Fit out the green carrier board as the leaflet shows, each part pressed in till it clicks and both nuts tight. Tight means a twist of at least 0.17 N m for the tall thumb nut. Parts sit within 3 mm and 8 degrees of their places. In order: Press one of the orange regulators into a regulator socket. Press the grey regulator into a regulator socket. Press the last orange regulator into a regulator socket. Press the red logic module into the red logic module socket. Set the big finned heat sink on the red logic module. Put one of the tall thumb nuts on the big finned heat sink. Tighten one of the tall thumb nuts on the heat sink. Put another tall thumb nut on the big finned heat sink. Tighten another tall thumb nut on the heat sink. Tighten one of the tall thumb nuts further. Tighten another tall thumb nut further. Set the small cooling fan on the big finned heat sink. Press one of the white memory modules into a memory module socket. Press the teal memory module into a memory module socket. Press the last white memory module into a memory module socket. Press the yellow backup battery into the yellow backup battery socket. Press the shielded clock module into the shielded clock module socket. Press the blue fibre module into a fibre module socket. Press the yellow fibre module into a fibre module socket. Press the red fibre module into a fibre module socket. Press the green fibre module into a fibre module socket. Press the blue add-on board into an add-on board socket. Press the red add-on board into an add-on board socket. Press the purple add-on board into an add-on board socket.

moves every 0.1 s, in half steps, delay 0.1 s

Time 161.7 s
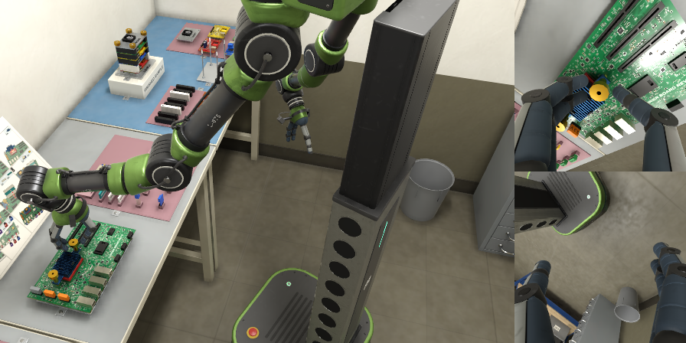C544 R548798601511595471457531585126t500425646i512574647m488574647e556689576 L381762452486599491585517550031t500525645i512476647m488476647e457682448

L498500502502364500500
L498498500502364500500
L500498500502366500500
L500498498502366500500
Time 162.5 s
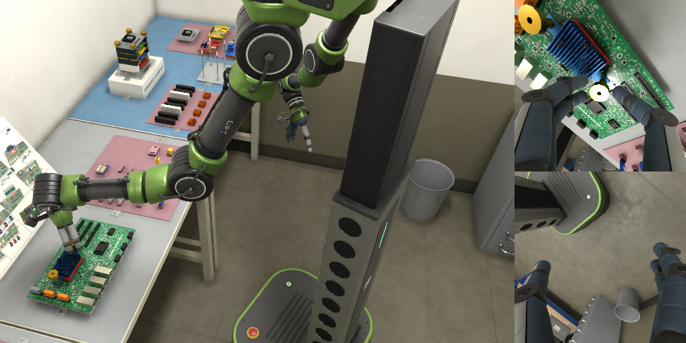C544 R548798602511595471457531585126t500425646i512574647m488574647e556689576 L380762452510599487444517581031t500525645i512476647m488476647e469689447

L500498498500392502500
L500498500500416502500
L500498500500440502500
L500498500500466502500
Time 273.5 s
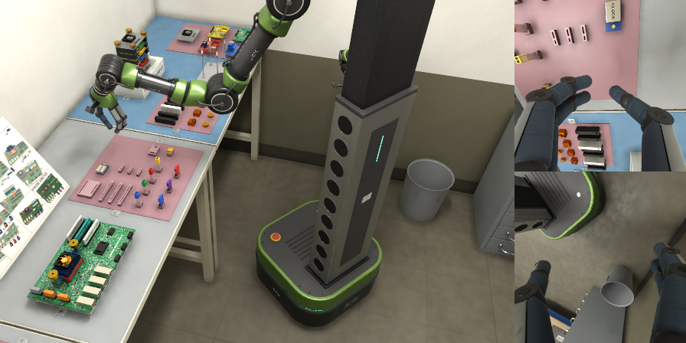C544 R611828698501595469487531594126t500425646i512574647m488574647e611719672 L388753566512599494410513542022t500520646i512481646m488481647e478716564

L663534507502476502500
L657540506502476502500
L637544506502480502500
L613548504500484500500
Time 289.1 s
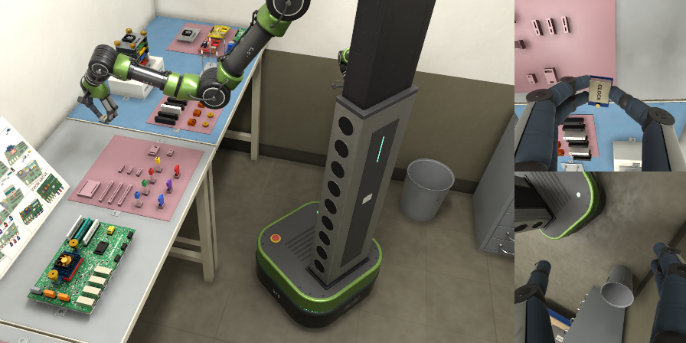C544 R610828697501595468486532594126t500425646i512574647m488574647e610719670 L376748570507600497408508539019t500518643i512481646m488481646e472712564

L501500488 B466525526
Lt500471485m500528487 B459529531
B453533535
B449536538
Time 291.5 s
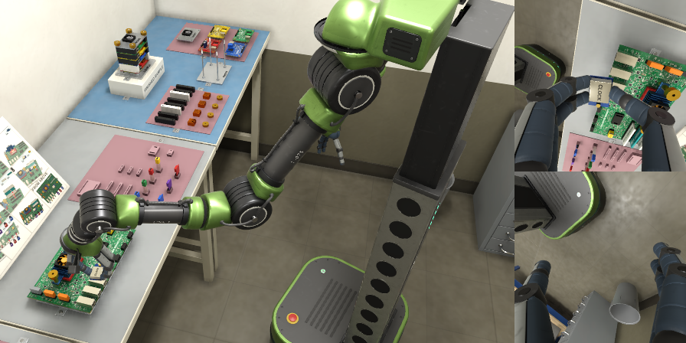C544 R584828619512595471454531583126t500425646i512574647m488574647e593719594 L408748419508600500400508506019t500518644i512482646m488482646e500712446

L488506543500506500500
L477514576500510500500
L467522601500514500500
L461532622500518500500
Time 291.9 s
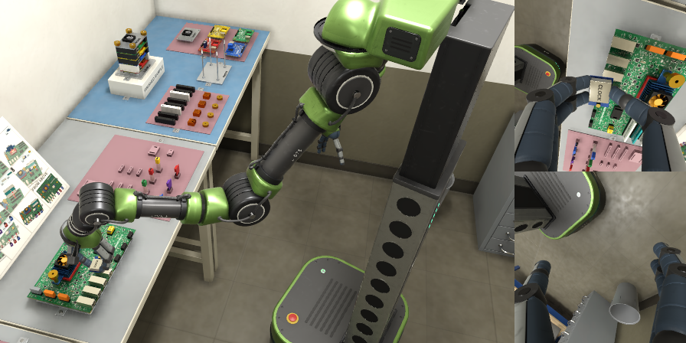C544 R584828619512595471454531583126t500425646i512574647m488574647e593719594 L405750428508600499401508509019t500518644i512482646m488482646e499712449

L457538628500518500500
L462544616500516500500
L468548595500514500500
L482550562500510500500
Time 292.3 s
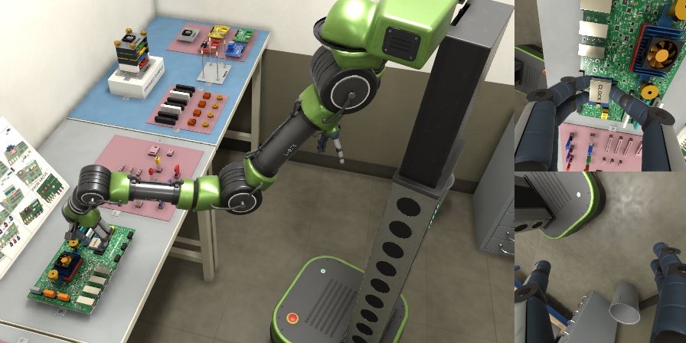C544 R584828619512595471454531583126t500425646i512574647m488574647e593719594 L398757449508600498402509520019t500518644i512482646m488482646e496711456

L491548535
L497542512
L500536504
L502522500
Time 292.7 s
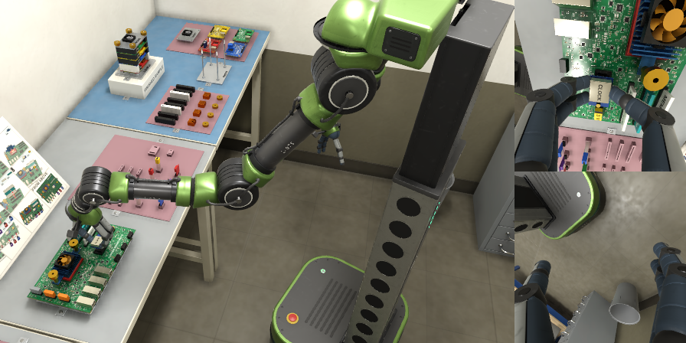C544 R584828619512595471454531583126t500425646i512574647m488574647e593719593 L396765455509600498403509523019t500518644i512482646m488482646e494710459

hold
hold
hold
L502500500
L502500498500500502500
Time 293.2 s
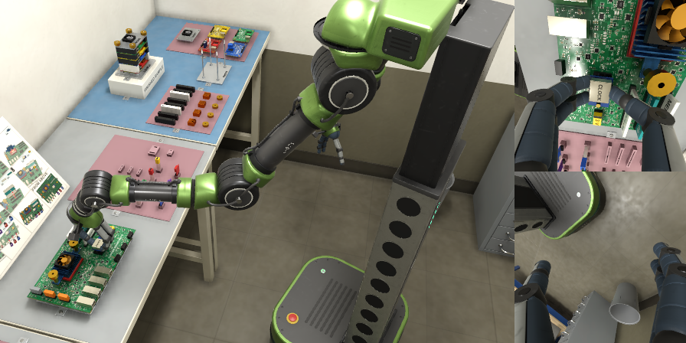C544 R584828619512595471454531583126t500425646i512574647m488574647e593719594 L396768456508600498403509523019t500518644i512482646m488482646e494710459

L500502498
L502502498
L502506500
L502510500
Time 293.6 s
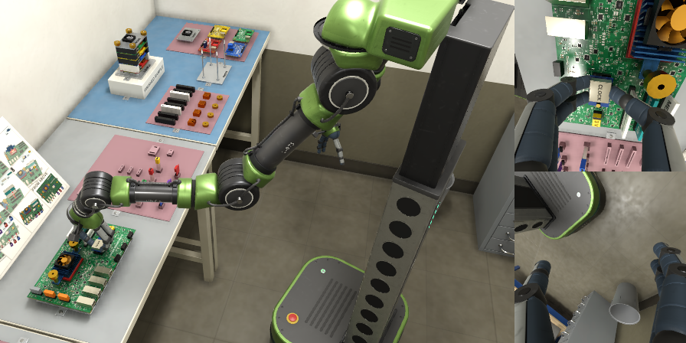C544 R584828619512595471454531583126t500425646i512574647m488574647e593719594 L395768455508600498403508523019t500518644i512482646m488482646e495710459

L502514500
L502512500
L502510500
hold
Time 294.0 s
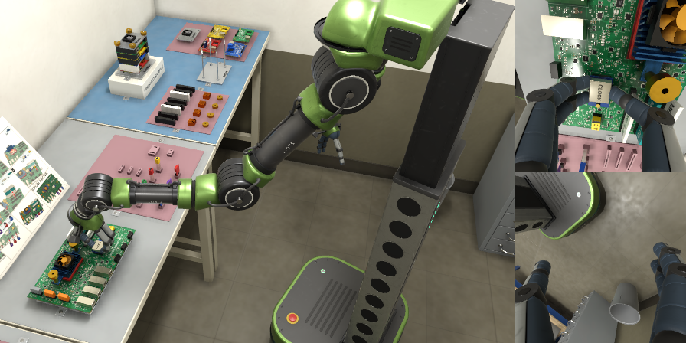C544 R584828619512595471454531583126t500425646i512574647m488574647e593719594 L395770455508600498403508523019t500518644i512482646m488482646e494710459

hold
L504508500
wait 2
L504514500
L504520500
L504526500
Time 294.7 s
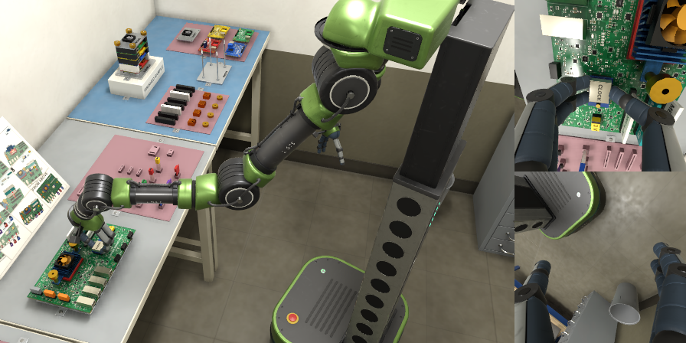C544 R584828619512595471454531583126t500425646i512574647m488574647e593719594 L395770455507600498403508523019t500518643i512482646m488482646e494710459

L504530500
L504532500t500470483i500527488m500526488
L504534500
hold
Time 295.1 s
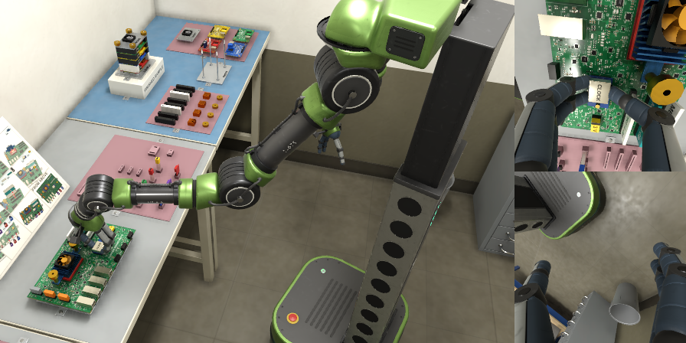C544 R584828619512595471454531583126t500425646i512574647m488574647e593719594 L395771455506600498403507523019t500517643i512481646m488481645e494710459

hold
L506528499
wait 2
L506532499t500469482i500531486m500530487
L506534499t500468481m500531487
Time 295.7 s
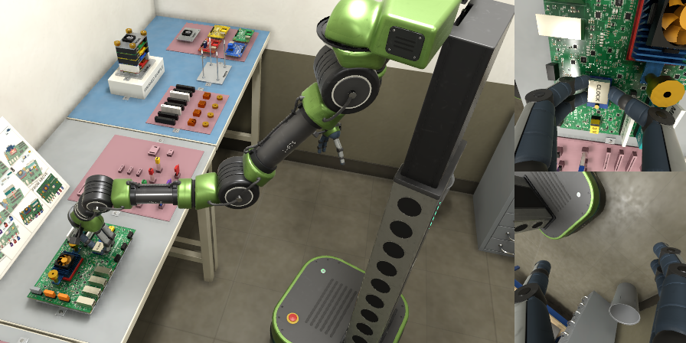C544 R584828619512595471454531583126t500425646i512574647m488574647e592719594 L395771455507600498403507523019t500516642i512480646m488480645e493709459

L506536499
L506536499i500531486
L506538499
hold
hold
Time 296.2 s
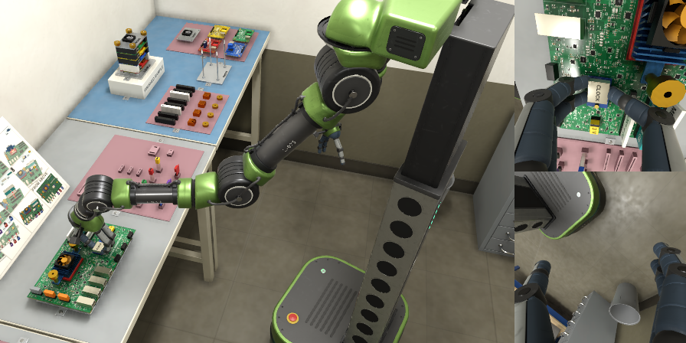C544 R584828619512595471454531583126t500425646i512574647m488574647e593719594 L395772455507600497403507523019t500516642i512480645m488480645e493709459

L506522499t500475487i500524491m500524491
L506510499t500491497i500509498m500509498
L506502499t500501500i500499500m500499500
L506494499t500501500i500499500m500499500
L506480499
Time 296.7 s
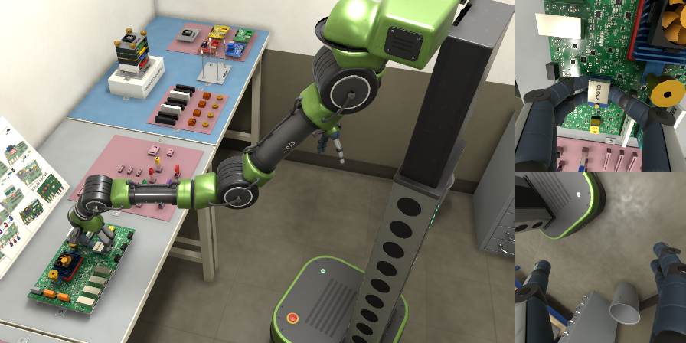C544 R584828619512595471454531583126t500425646i512574647m488574647e593719594 L395771455508600498403508523021t500517642i512479646m488479646e494710459

L506464503500502500500
L509450513500508498500
L512446523500514498500
L512456527500516496500t500503501i500499500m500499500
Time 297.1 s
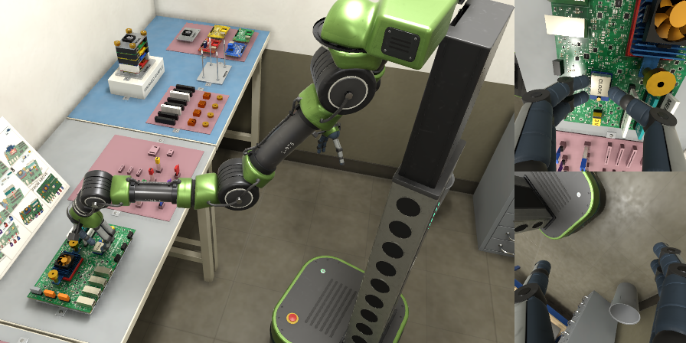C544 R584828619512595471454531583126t500425646i512574647m488574647e593719593 L396767456508600498403509524023t500518642i512479646m488478645e495710460

L510470523500514496500t500505502i500498501m500498501
L505484516t500505503
Lt500504502
L502496502502502500500i500499500
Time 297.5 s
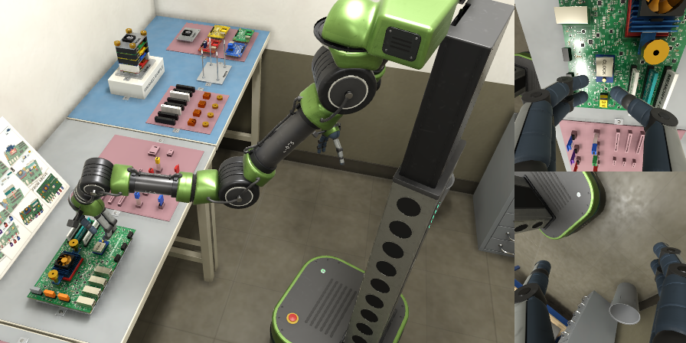C544 R584828619512595471454531583126t500425646i512574647m488574647e593719593 L397761460510599496406510532028t500522644i512477646m488477646e495710461

hold
Lt500501500
L504498502500502500500t500497500i500504500m500503500
L510496519500512498500t500491497i500507498m500507498
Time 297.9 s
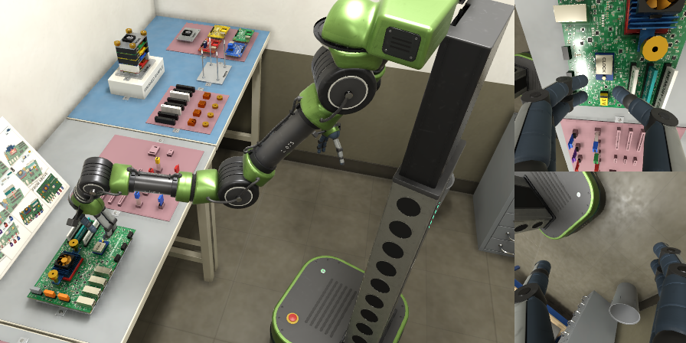C544 R584828619512595471454531583126t500425646i512574647m488574647e593719593 L397760461510599497406510533031t500524645i512476646m488477646e494710461

L516494543499524494500t500498500i500503500m500502500
L527488578499546490500t500490497i500508498m500508498
L538484609499562484500t500480491i500516494m500516494
L546484632498578482500t500497500i500503500m500503500
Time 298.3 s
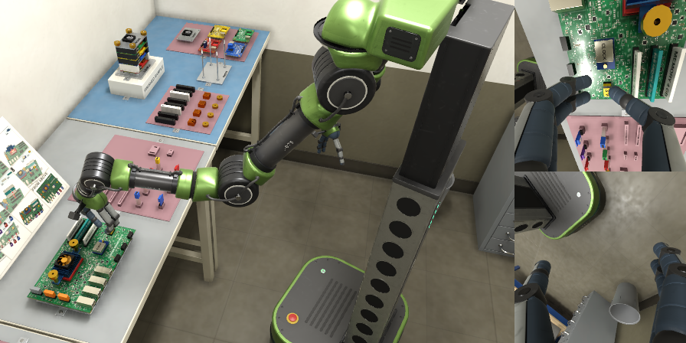C544 R584828619512595471454531583126t500425646i512574647m488574647e593719593 L400760467512599495412513545019t500518644i512482646m488482645e494710463

L549488642498584480500t500510504i500493503m500493503
L549494640500584480500i500489504
L546502630500576482500
L540514607501562484500t500503501
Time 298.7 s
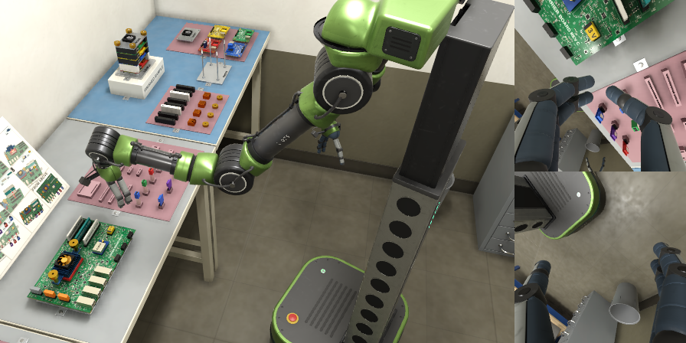C544 R584828619512595471454531583126t500425646i512574647m488574647e593719593 L408758491519597485446523581018t500518645i512483646m488483646e492708472

L531528579501546488500
L518536545501526494500
L510542519502512498500
L504540504
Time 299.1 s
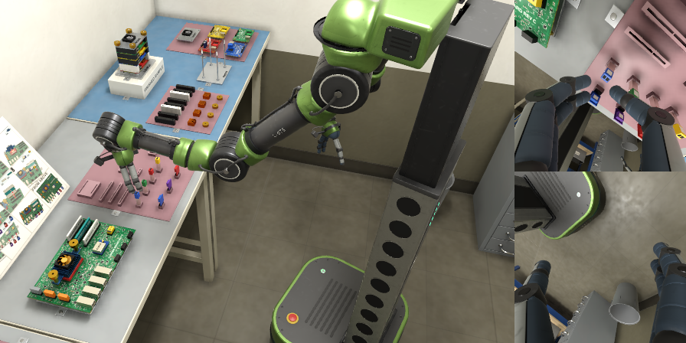C544 R584828619512595471454531583126t500425646i512574647m488574647e593719593 L414762507521595479475526593023t500521645i512480647m488481647e490705479

L502536498
L502524498
hold
hold
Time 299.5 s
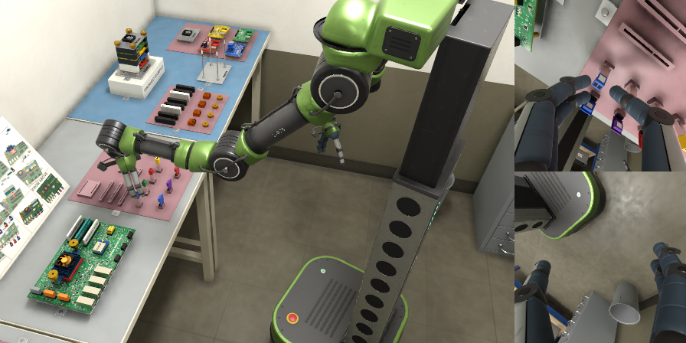C544 R584828619512595471454531583126t500425646i512574647m488574647e593719593 L414768507521596479477526594023t500521645i512480647m488481647e490705480

hold
hold
Lt500495500i500505500m500505500
L500500498
Lt500495500i500505500m500505500
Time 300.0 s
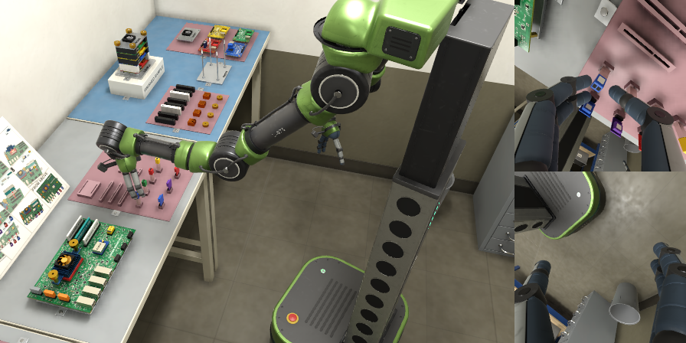C544 R584828619512595471454531583126t500425646i512574647m488574647e593719593 L414769507521596479477526594019t500518646i512482647m488483647e490705480

Lt500495500i500505500m500505500
Lt500495500i500505500m500505500
Lt500495500i500505500m500505500
Lt500499500i500501500m500505500
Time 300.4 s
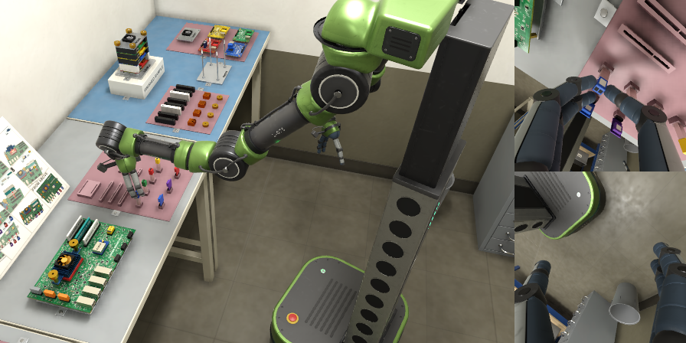C544 R584828619512595471454531583126t500425646i512574647m488574647e593719593 L414769507521596479477526594008t500513646i512487647m488488647e490705480

Lm500505500
Lm500505500
Lt500484493i500513495m500510495
L502496500t500471483i500525488m500520488
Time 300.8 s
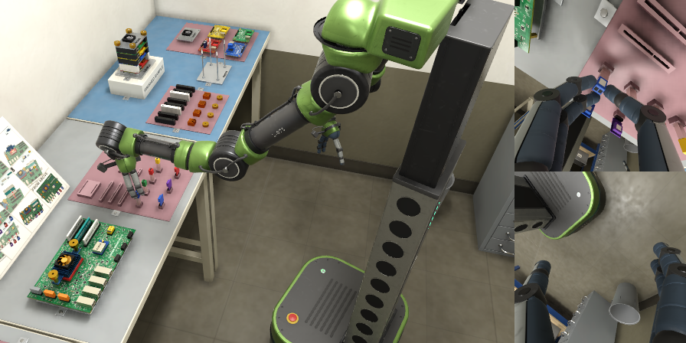C544 R584828619512595471454531583126t500425646i512574647m488574647e593719593 L414769507521596479477526594005t500513646i512487647m488494647e490705480

L502492500t500464474i500533481m500525483
L504476498t500467476i500535480m500520486
L504458496500500502500t500469478i500536479m500517489
L506444481501500508500t500470479
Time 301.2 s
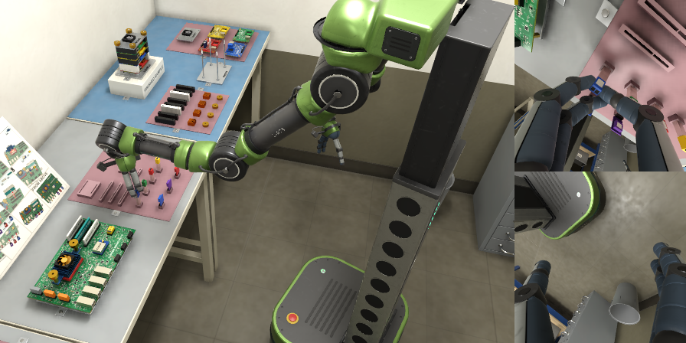C544 R584828619512595471454531583126t500425646i512574647m488574647e593719593 L414767507520596479477526594000t500506643i512486647m488504641e490705480

L513440463501500516500
L520446434505498528500
L526454409508496539500
L531468381511496551500
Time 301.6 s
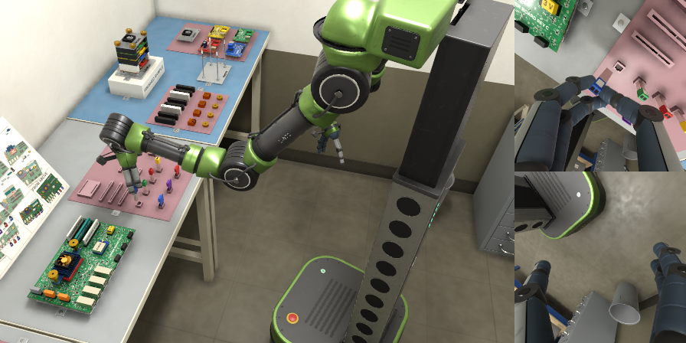C544 R584828619512595471454531583126t500425646i512574647m488574647e593719593 L415757500509598481473521594000t500506643i512486647m488504641e496711476

L535480360511496559500
R502498498 L538492346512496565500
L538500340512494569500
L537510338512494571500
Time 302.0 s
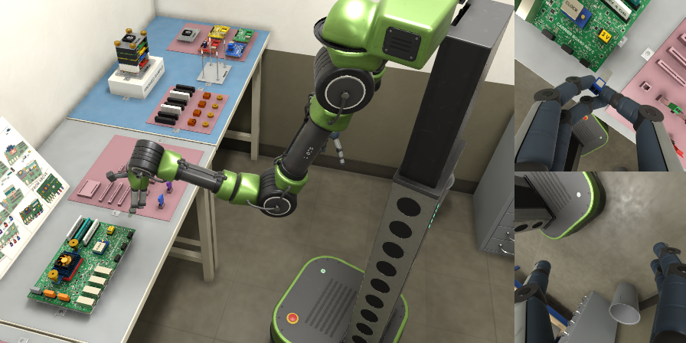C544 R584828619512595471454531583126t500425646i512574647m488574647e593719593 L420754476474596489467502594000t500506643i512486647m488504641e520723465

L533518338513494573500t500471481i500537478
L530526341511494573500
L526532343511494571500
L522538345512494569500
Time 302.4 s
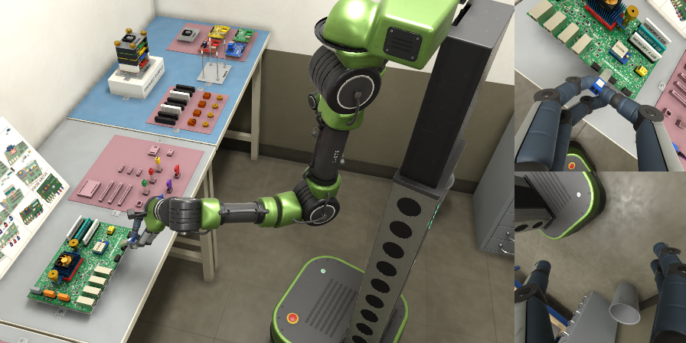C544 R584828619512595471454531583126t500425646i512574647m488574647e593719594 L424756448436577496469479593000t500506643i512486647m488504641e544728462

L516544350512492567500
L510548363510492563500
L503548379509494557500
L493546402506494548500i500537477
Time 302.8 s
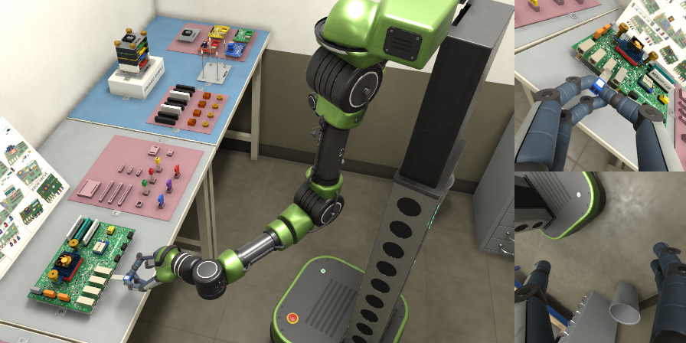C544 R584828619512595471454531583126t500425646i512574647m488574647e593719594 L426764423411546498478461589000t500506643i512486647m488504641e546728462

L487544425505496538500
L482542451504496526500
L477536472501498516500
L475526490
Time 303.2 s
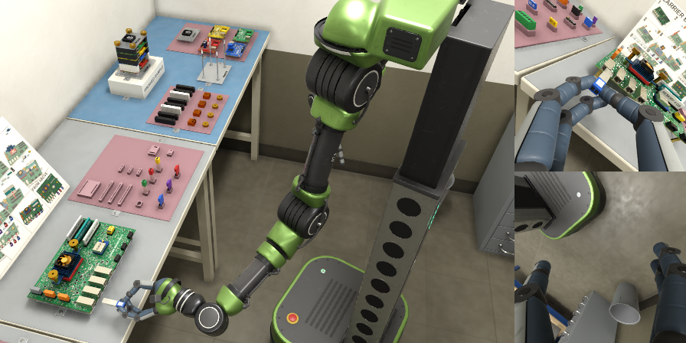C544 R584828619512595471454531583126t500425646i512574647m488574647e593719594 L423771410403526498485453587000t500506643i512486647m488504641e536726451

L474516502
Lt500472482i500538476
L492502503
hold
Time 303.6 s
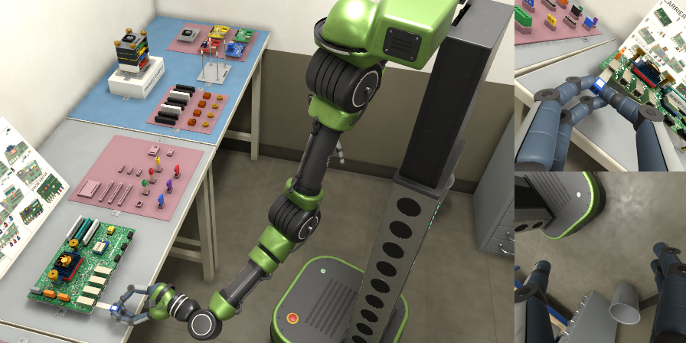C544 R584828619512595471454531583126t500425646i512574647m488574647e593719594 L419774410403524497486453587000t500506643i512486647m488504641e530724446

hold
L502498500
hold
L500498500502502498500
hold
L498498500502502498500
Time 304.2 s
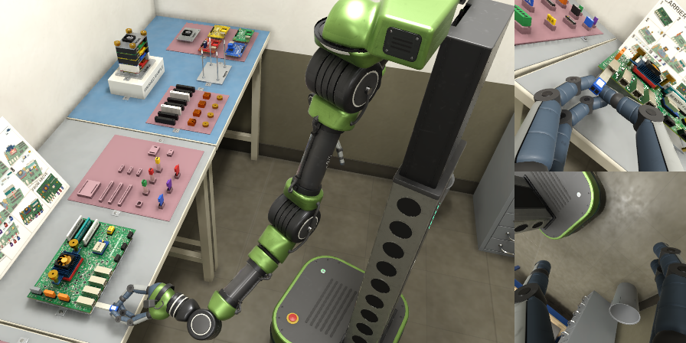C544 R584828619512595471454531583126t500425646i512574647m488574647e593719594 L419774410403525497486453587000t500506643i512486647m488504641e529724446

L498500500
L496498502t500472483i500538475
L494498503
L490498503
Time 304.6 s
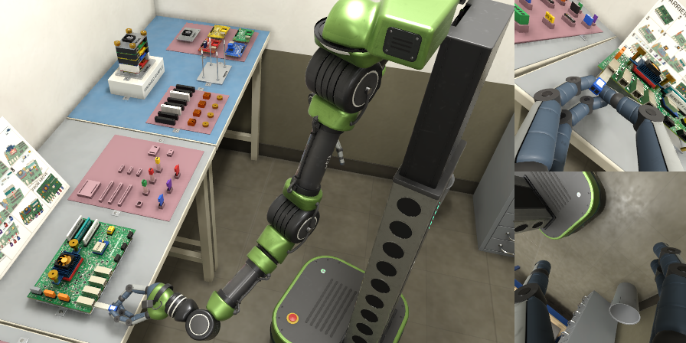C544 R584828619512595471454531583126t500425646i512574647m488574647e593719594 L418774410403526498486452587000t500506643i512486647m488504641e529724445

L488498503
L488498503
L490498501
hold
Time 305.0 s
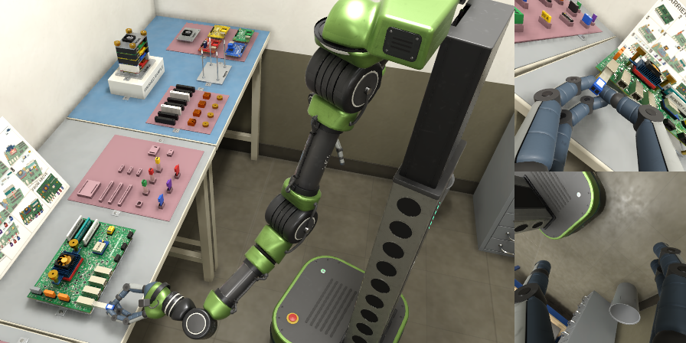C544 R584828619512595471454531583126t500425646i512574647m488574647e593719594 L416774411403526499486452587000t500507643i512487647m488505641e527723445

hold
hold
L494498503t500472483i500539474
L486498503
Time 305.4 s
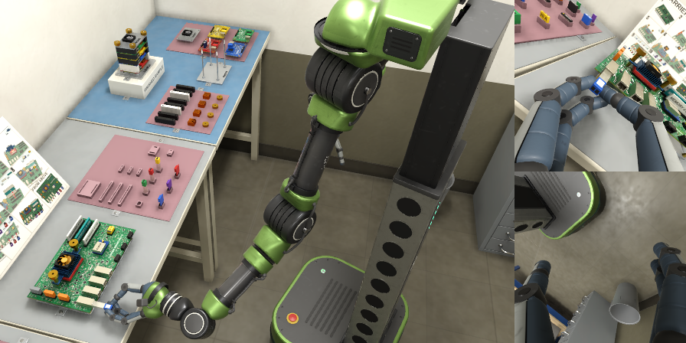C544 R584828619512595471454531583126t500425646i512574647m488574647e593719594 L415774411403526499486452587000t500507643i512487647m488505641e527723444

L480498504
L478498506
L474498506
L468498507
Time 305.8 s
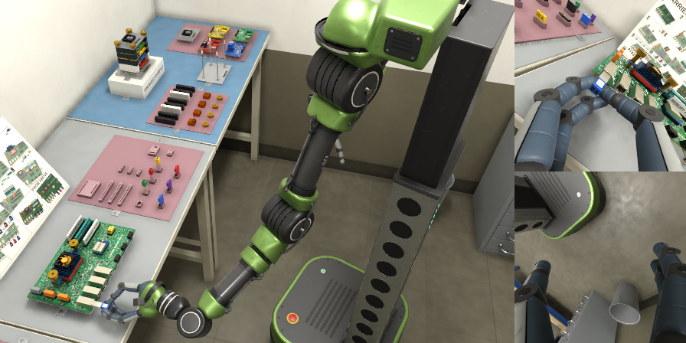C544 R584828619512595471454531583126t500425646i512574647m488574647e593719594 L412774412403525498486452587000t500507643i512486647m488505641e525722443

L468500507
L467498507t500469477i500534481
L461496510
L459496508
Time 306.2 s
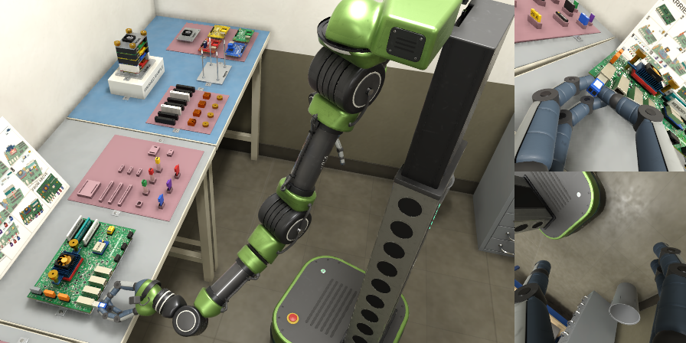C544 R584828619512595471454531583126t500425646i512574647m488574647e593719594 L409774413403525498486452587000t500504641i512484648m488505640e522721442

L467498507t500474482i500538479
L470496505
L476496504
L480496504i500538480m500514491
